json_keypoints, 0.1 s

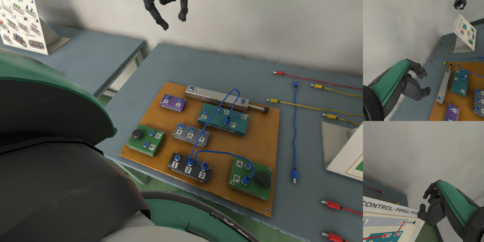R 628 -436 1140, 45 -27 -85, 86 -11 49, 6, tips 17 32 106, 18 63 108, 6 43 74, -10 41 66, -21 39 60. L 430 305 1137, 12 -27 -95, -81 52 -25, 31, tips 15 -24 124, 24 -70 125, 6 -70 125, -10 -40 66, -21 -39 60. Base. Head 35 52. Camera 100 35 1316, 43 36 -83, 57 -82 -6
{"right": {"points": [573.9, -403.9, 1241.7, 616.6, -434.8, 1133.0, 639.2, -437.8, 1146.0], "thumb": [17.5, 31.8, 106.3], "index": [18.1, 62.8, 108.2], "middle": [6.2, 43.4, 74.3], "ring": [-9.6, 40.6, 65.8], "little": [-21.3, 39.2, 59.7]}, "left": {"points": [415.4, 337.2, 1251.8, 408.8, 317.9, 1130.8, 450.4, 291.1, 1143.6], "thumb": [15.0, -24.0, 124.0], "index": [23.6, -70.0, 125.4], "middle": [6.4, -70.1, 125.2], "ring": [-9.9, -40.2, 65.9], "little": [-21.5, -39.2, 59.7]}, "base": [0.0, 0.0, 0.000], "head": [0.613, 0.908]}

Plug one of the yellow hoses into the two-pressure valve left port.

{"right": {"points": [574.1, -395.5, 1244.5, 616.7, -427.3, 1136.1, 639.3, -430.3, 1149.1], "thumb": [17.4, 31.4, 105.9], "index": [18.0, 62.9, 108.3], "middle": [6.1, 43.5, 75.0], "ring": [-9.7, 40.9, 66.1], "little": [-20.8, 39.1, 60.2]}, "left": {"points": [415.4, 345.2, 1249.3, 408.7, 325.1, 1128.5, 450.5, 298.3, 1141.5], "thumb": [15.2, -23.9, 123.9], "middle": [6.4, -70.5, 125.2], "ring": [-9.9, -40.2, 66.0], "little": [-21.3, -39.2, 59.7]}, "base": [-1.7, 38.9, 0.064], "head": [0.610, 0.907]}
